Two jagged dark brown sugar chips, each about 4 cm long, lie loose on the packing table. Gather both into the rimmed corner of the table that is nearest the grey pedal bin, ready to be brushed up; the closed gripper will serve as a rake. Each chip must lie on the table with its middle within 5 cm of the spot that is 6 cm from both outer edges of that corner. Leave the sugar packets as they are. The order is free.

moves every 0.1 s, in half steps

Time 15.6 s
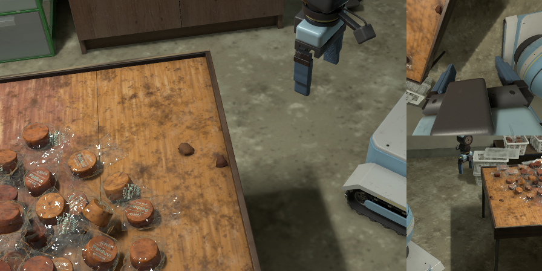C545 R539693476500600500560500580094e592547521

R500498500500500500460
R493506499500496500460
R479522497500488500460
R461538491500478500460
R449552488500470500460
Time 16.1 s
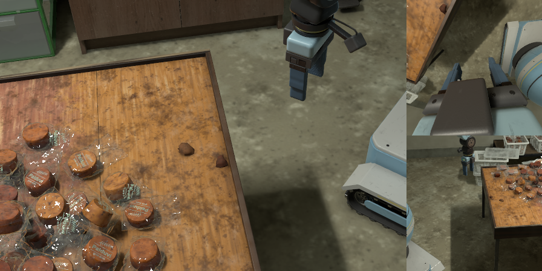C545 R534699475500600500551500586060e587551520

R443560488500466500460
R440562488500464500460
R439562487499464501460
R439564487499464501462
R440562485500466500500
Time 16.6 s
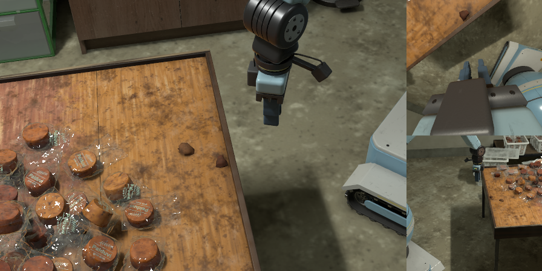C545 R518716471500600500520500598015e570568518

R439562487500466500500
R439562487499464501500
R440562488499464501500
R442562487499466501500
R440562488500466500500
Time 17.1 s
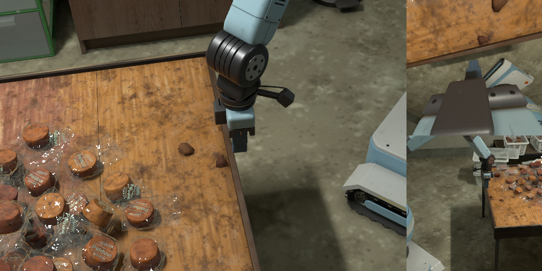C545 R501733468500600500488500599000e556589518

R450552489500470500500
R461538491499476501500
R476522494499486501500
hold
hold
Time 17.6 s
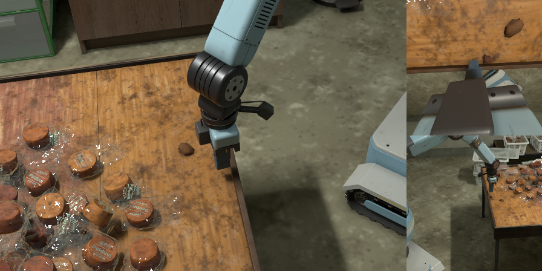C545 R494741466501600500473500596000e550602519

hold
hold
R500498500
hold
R500496500
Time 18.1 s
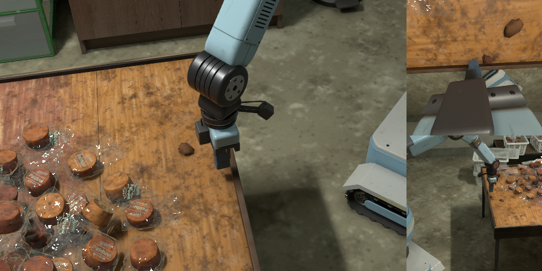C545 R494741466500600500474500596000e550602519

hold
hold
hold
R501518499
R503536497
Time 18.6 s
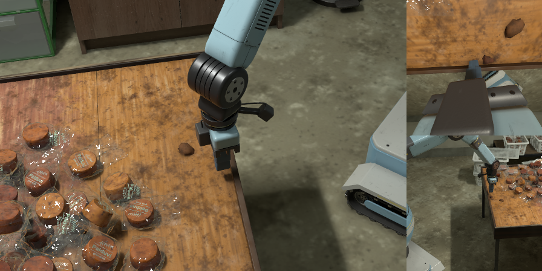C545 R494744466501600500474500596000e550603519

R501540499
R501526501
R500516508
R498504517
R495500526
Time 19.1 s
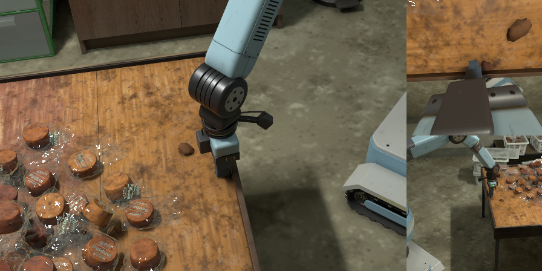C545 R494749468500600500474500596000e548608518

R495496531
R491496539
R492496544
R493498546
R493498546
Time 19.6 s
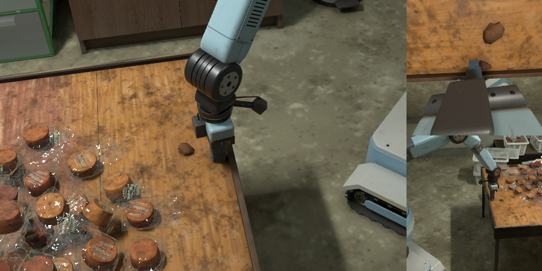C545 R492749479500600500474500596000e546605525

R493498546
R492498544
R490498546
R493498546
R492496547
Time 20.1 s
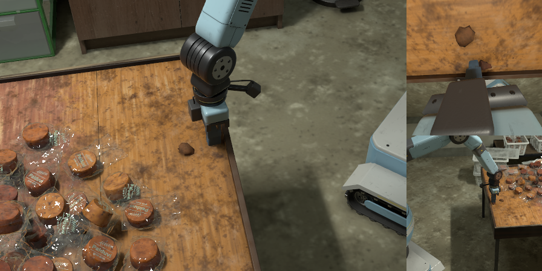C545 R489749491500600500474501596000e544603532

R492496544
R494498544
R493498546
R492498544
R492498547
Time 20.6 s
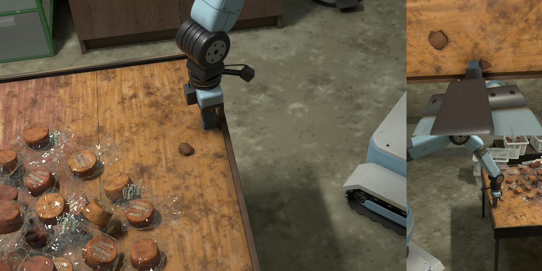C545 R487749503500600500474500596000e542601540

R493498546
R493496546
R492496544
R492498544
R493498546
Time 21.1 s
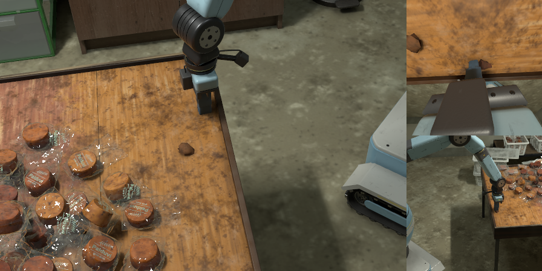C545 R485749515500600500474501596000e540600548

R493496546
R492496547
R493498543
R492498544
R492496544
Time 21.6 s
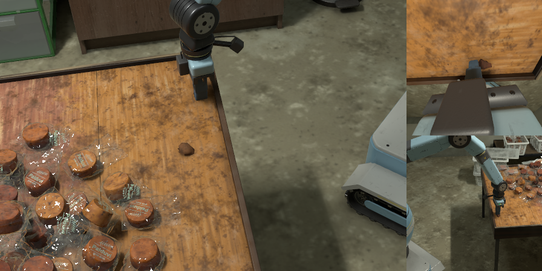C545 R482749527500600500474500596000e538599556

R492496547
R493498546
R493498546
R492498544
R493498543
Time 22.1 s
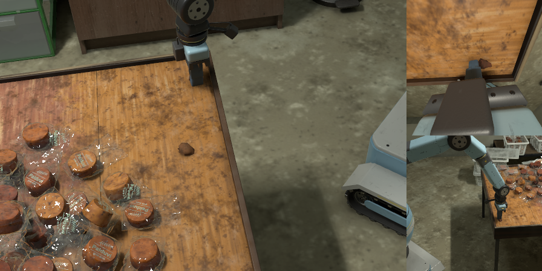C545 R480749539500600500474500596000e537599564

R493498543
R494496538
R495498528
R498498514
hold
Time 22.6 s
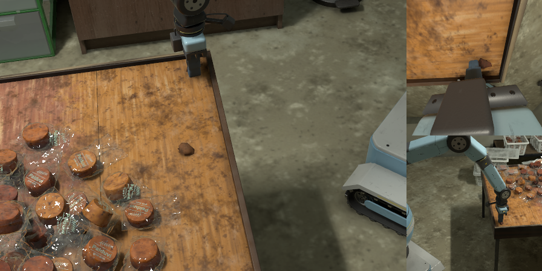C545 R479749546500600500474501596000e537599570

hold
hold
R503478491501502501500e506484500
R503460479501506501500e511470491
R503456453500508500500e512472470
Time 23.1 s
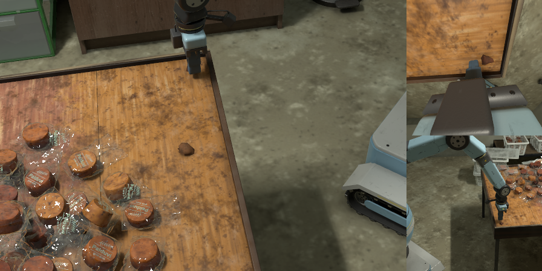C545 R479745543500600500476500597000e538596570

R499468428500508500500e508486450
R495480408500510500500
R494492398500510500500
R493498393500510500500
R492498391500510500500
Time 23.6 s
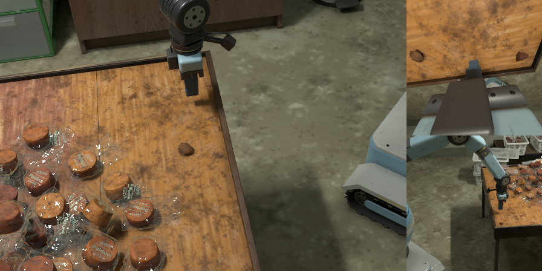C545 R478741518500600500485500599000e540596553

R491498393500508500500
R492498391500508500500
R493498393500510500500
R492498394500510500500
R492500397499510501500
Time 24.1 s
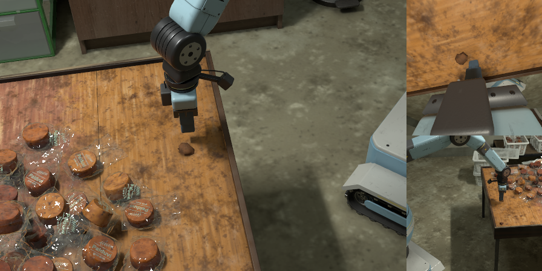C545 R476742490501600500494500600000e542604535

R492498403499508501500
R494498424500506500500
R497498445500504500500
R498498470
hold
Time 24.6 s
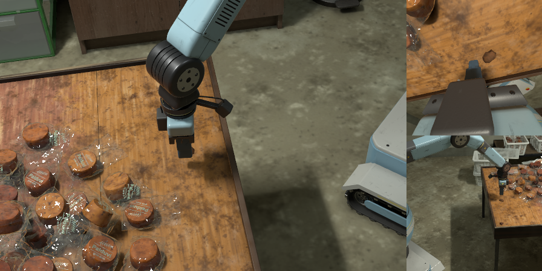C545 R475742474500600500498500600000e545612524

hold
hold
R506514500500496500500
R510530501500490500500
R510536501500488500500
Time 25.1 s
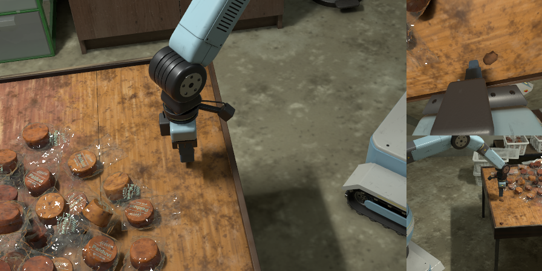C545 R476746475500600500493500600000e544614524

R504526504500490500500
R502514510
R499504518
R498500531
R496498543
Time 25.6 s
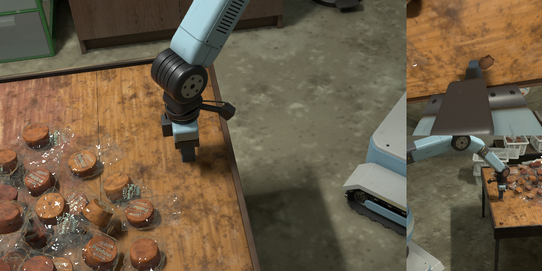C545 R476749480500600500490500599000e543615526

R495498555
R494498560
R497498562
R497498562
R495498564
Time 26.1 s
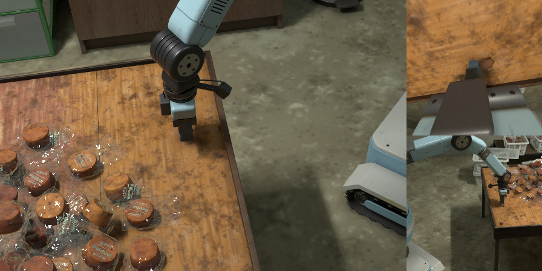C545 R475749495500600500490500599000e540611535

R494498562
R495498561
R497498562
R495498564
R495498561
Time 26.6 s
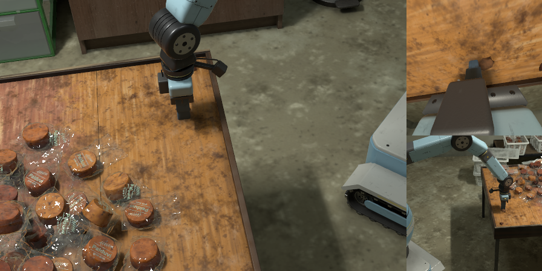C545 R473749512500600500490500599000e538607545

R494498562
R495498561
R495498564
R497498562
R495498564
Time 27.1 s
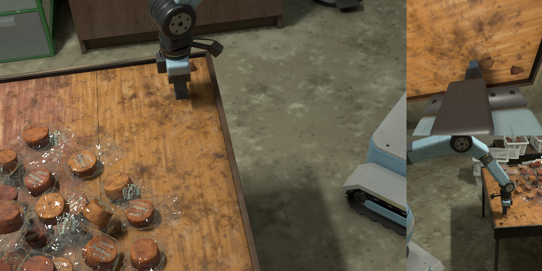C545 R471749528500600500490500599000e537605556

R496498560
R495498550
R496498537
R499498521
hold
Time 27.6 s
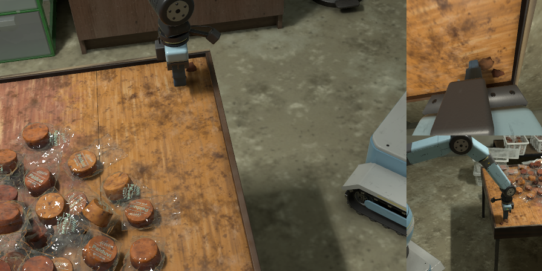C545 R470749538500600500490500599000e536604563

hold
hold
R501486496
R500474492
R501458484
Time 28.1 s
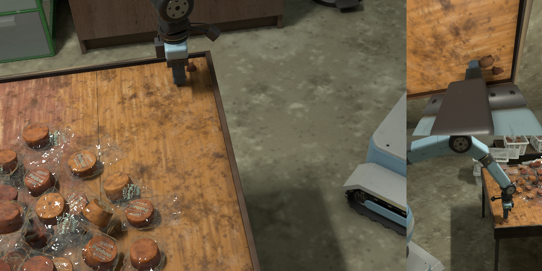C545 R470746537500600500490500599000e536603563

R502450483500500500540
R504444481500500500540
R502442480500500500540e514462499
R502442480500500500540
R501442482500500500540
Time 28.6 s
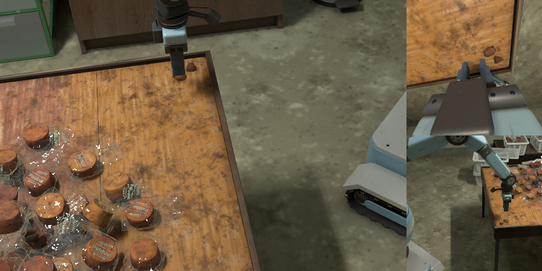C545 R471732533500600500490500599032e540593562

R502442480500500500540
R502442480500500500540
R502444483500500500540
R502448486500500500540
R501458487
